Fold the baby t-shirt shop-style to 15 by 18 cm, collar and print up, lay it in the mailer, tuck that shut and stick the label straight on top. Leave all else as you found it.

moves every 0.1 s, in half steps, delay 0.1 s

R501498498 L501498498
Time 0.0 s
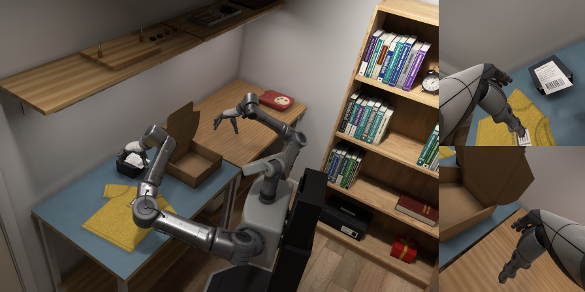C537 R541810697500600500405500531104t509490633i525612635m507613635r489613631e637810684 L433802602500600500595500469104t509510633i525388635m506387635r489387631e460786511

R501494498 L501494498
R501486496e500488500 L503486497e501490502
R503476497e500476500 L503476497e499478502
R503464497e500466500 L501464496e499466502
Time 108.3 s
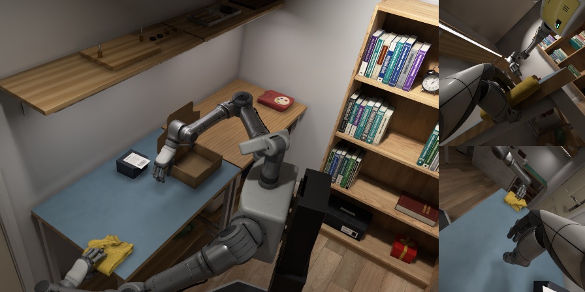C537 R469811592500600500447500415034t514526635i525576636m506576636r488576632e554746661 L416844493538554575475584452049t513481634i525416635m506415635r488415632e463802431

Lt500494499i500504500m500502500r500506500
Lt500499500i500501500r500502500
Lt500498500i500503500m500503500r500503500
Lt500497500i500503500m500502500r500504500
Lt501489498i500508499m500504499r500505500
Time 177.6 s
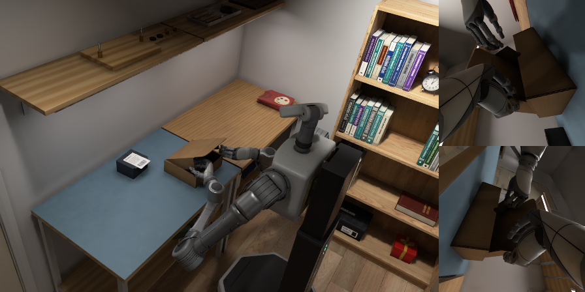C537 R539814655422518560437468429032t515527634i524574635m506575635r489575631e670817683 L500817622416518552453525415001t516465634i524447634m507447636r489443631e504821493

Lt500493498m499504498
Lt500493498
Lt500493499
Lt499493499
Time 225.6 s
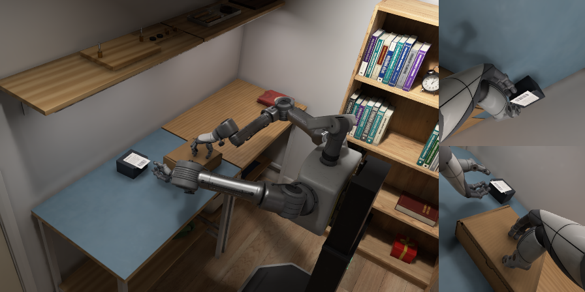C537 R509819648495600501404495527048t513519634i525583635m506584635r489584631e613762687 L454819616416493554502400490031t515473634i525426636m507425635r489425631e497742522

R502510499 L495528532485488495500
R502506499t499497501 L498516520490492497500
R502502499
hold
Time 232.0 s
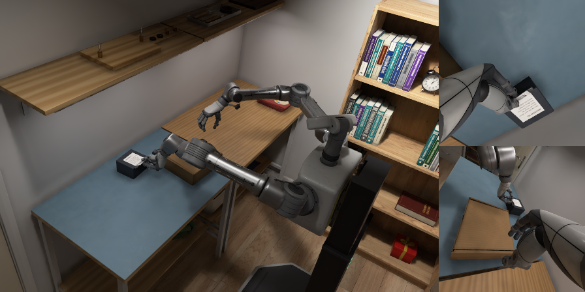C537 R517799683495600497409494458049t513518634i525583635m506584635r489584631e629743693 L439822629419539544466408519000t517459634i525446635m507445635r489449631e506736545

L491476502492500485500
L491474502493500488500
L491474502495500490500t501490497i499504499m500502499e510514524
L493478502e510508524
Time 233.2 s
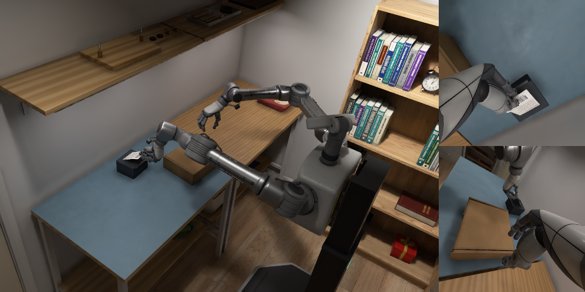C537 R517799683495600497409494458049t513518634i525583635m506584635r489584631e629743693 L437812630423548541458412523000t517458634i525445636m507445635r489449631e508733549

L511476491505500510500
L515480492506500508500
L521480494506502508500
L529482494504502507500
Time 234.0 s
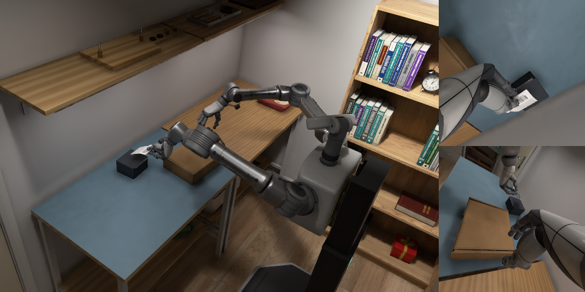C537 R517799683495600497409494458049t513518634i525583635m506584635r489584631e629743693 L448804629419535546469406517000t517458634i525445636m507445635r489449631e509719542

L563488506505502506500
L565488507504504507500
L565492507504504507500
L560496507503504505500
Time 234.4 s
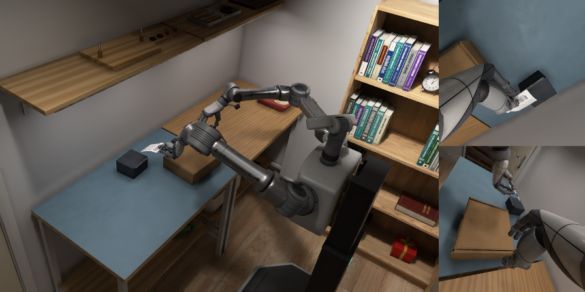C537 R517799683495600497409494458049t513518634i525583635m506584635r489584631e629743693 L463801632418529549475404514000t517458634i525445636m507445635r489449631e510714541

L560498509503504503500
L560500509501504502500
L564500511501504502500
L565500513502506501500
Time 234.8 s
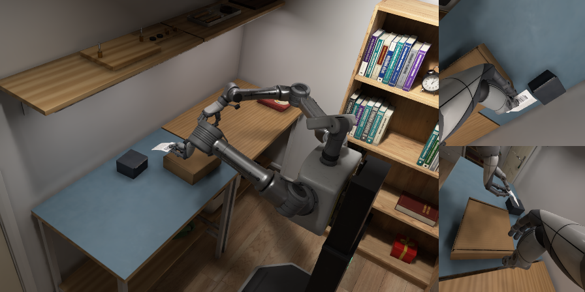C537 R517799683495600497409494458049t513518634i525583635m506584635r489584631e629743693 L475801635419526552478404514000t517458634i525445636m507445635r489449631e511713543

L567504514
L566504515499504502500e516500532
L566506517499506502500e519500535
L564506517502506501500
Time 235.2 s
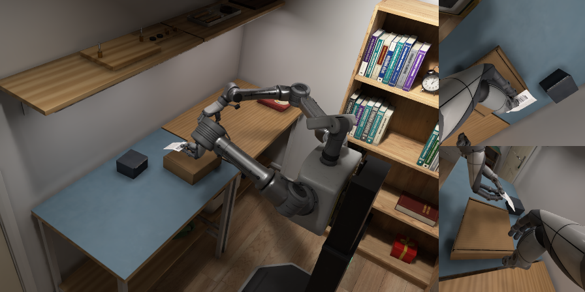C537 R517799683495600497409494458049t513518634i525583635m506584635r489584631e629743693 L488802638420526554479403514000t517458634i525445636m507445635r489449631e513713547

L560506516502504501500
L552504513502504501500
L546506514501506502500
L538506511
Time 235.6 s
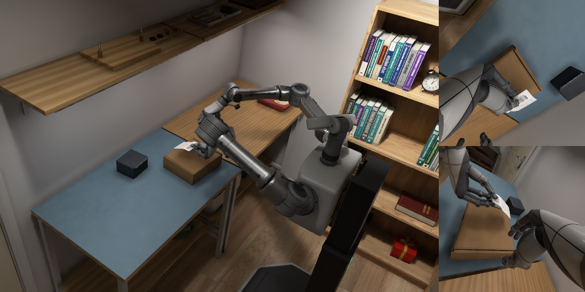C537 R517799683495600497409494458049t513518634i525583635m506584635r489584631e629743693 L500803642422525557480403514000t517458634i525445636m507445635r489449631e516713553

L532504512500504500500
L526504510
L522506509
L519506508
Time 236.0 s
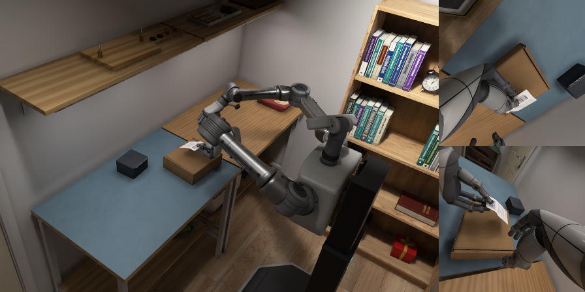C537 R517799683495600498409494458049t513518634i525583635m506584635r489584631e629743693 L507805646423524559481403515000t517458634i525445636m507445635r489449631e519715558

L515506506
L511506505
L508504502
hold
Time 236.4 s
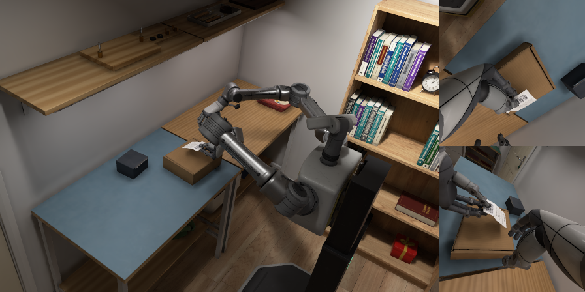C537 R517799683495600497409494458049t513518634i525583635m506584635r489584631e629743693 L509806647423524559481403515000t517458634i525445636m507445635r489449631e520716560

hold
L499498498
R499498496
R490504491500494500500 L499502498
R482510484502488499500 L498504499500498500500
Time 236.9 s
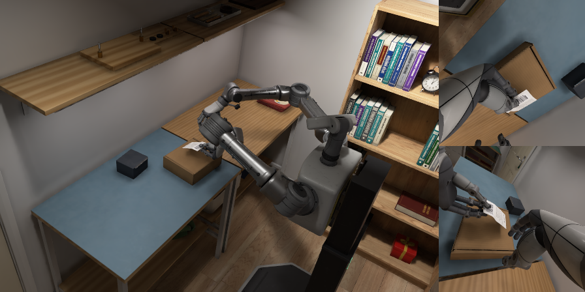C537 R516799682495600498410494457049t513518634i525583635m506584635r489584631e628744693 L509807648423524559481403515000t517458634i525445636m507445635r489449631e520717560

R477514479502486499500 L496506499499498498500
R477512479501486498500 L496506499
R477512479501484498500 L498504499499500498500
R477512479502484499500 L500506500
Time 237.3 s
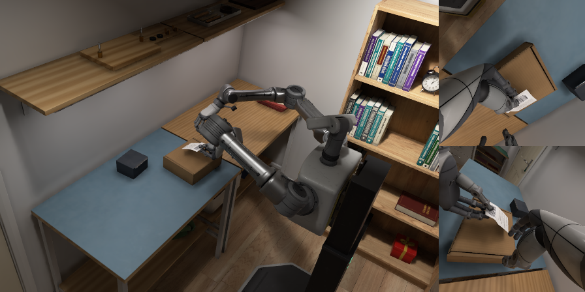C537 R512802679497600498415496448049t513518634i525583635m506584635r489584631e620747690 L508808648423526558479403515000t517458634i525445636m507445635r489449631e520718561

R477512479502486499500 L498506499499498498500
R477512479502486499500 L498506499
R477512479502486501500 L498504501
R477512479500484500500 L498506501498500499500
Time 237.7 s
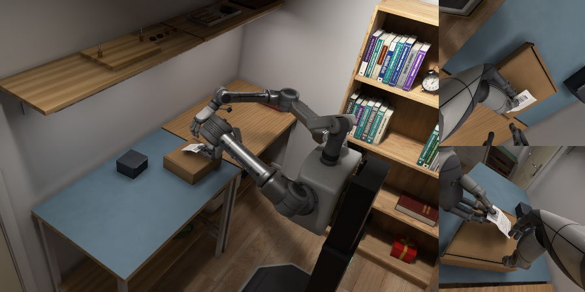C537 R507806675498600499421497439049t513518634i525583635m506584635r489584631e612750687 L508810648423527557478404516000t517458634i525445636m507445635r489449631e520719561

R477512479501484498500 L498506499499500498500
R477512479502486499500 L498506499499498498500
R477512479502486499500 L496506499499498498500
R477512479502486499500 L498506499
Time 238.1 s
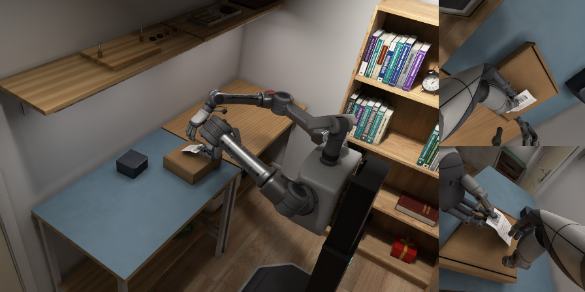C537 R501809671499600499428498430049t513518634i525583635m506584635r489584631e604753682 L507812649423529556476404517000t517458634i525445636m507445635r489449631e520720562

R477512479502486499500 L498506499499500498500
R478510481502486499500 L498504499
R488506486 L499502498
R498500493500496500500
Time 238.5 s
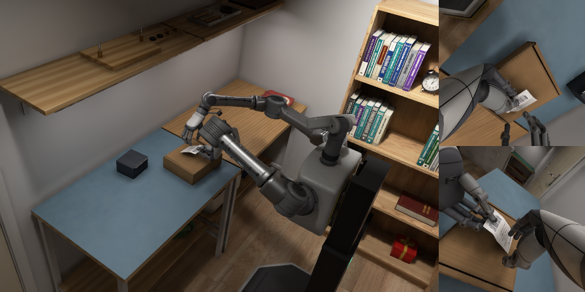C537 R497811668500600500435500424049t513518634i525583635m506584635r489584631e597755677 L507813649423531556475405518000t517458634i525445636m507445635r489449631e520720563

hold
hold
R501502496 L502500499500498500500
R499504496502502499500e490496491 L502502499
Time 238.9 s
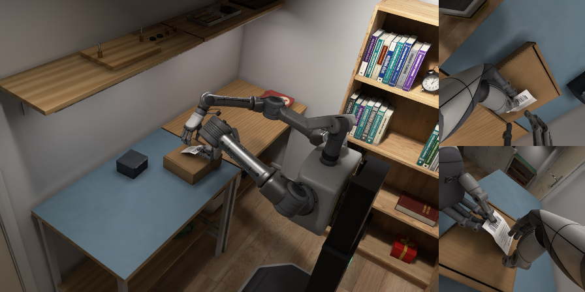C537 R497812667500600500437500423049t513518634i525583635m506584635r489584631e596755676 L507814649423531556475405518000t517458634i525445636m507445635r489449631e520721562

R501506496 L503504497
R501504496502500499500 L504504495498500499500
R503508497503500497500 L504504495495500494500
R501508496 L501504496493500489500
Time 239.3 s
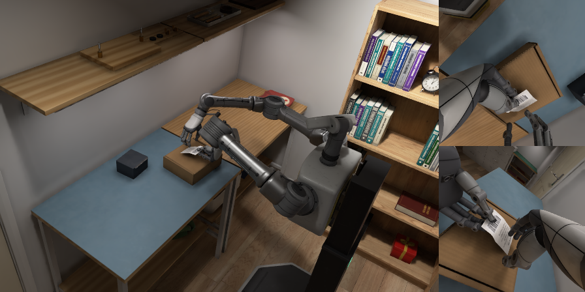C537 R496813667501600501436501423049t513518634i525583635m506584635r489584631e596755676 L507815649423531555474405518000t517458634i525445636m507445635r489449631e520721563

R501508496502500499500 L501504496491500487500
R501508496504500499500 L503502497491500487500e508492507
R503508497 L503502497491500489500
R503508497502500499500 L503502497491500489500
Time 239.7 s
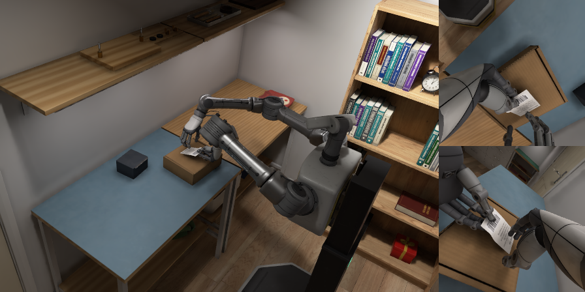C537 R496815667502600503436504423049t513518634i525583635m506584635r489584631e595755675 L507816649426541553467409524000t517458634i525445636m507445635r489449631e521720563

R501510496 L503502497493500489500
R501510496 L503500497494500492500
R501510496 L503500497497500495500
R503510497
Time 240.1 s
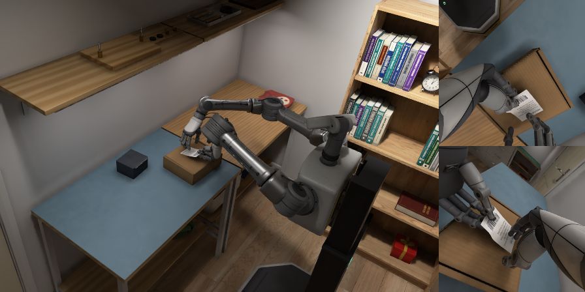C537 R496818667503600504436505423049t513518634i525583635m506584635r489584631e595756675 L508817648429549550460413529000t517458634i525445636m507445635r489449631e522719564

R503510497 L501498496
R501510498
R501508498
R501506496
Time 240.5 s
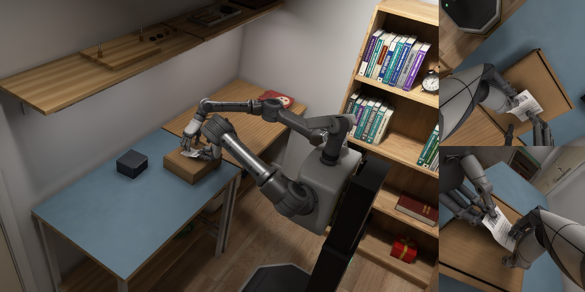C537 R496821667503600504436505423049t513518634i525583635m506584635r489584631e594758674 L508817648430550550459413529000t517458634i525445636m507445635r489449631e522719564

R503504497
R503504497
hold
hold
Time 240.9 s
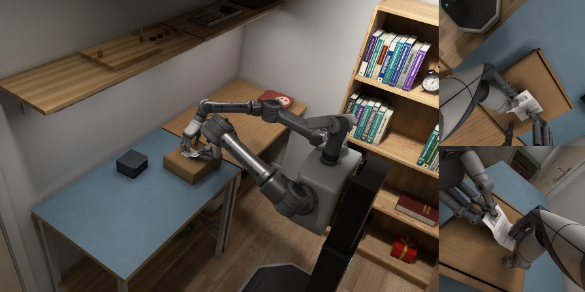C537 R496822667503600504436505423049t513518634i525583635m506583635r489584631e595759674 L508817648430550550460413529000t517458634i525445636m507445635r489449631e522719564

L501496498t501496499i500502499m499502499
L501494498t500499500i500499500m500501500
Rm501500501 L501492498t500501500m500499500r500499500
L501492496
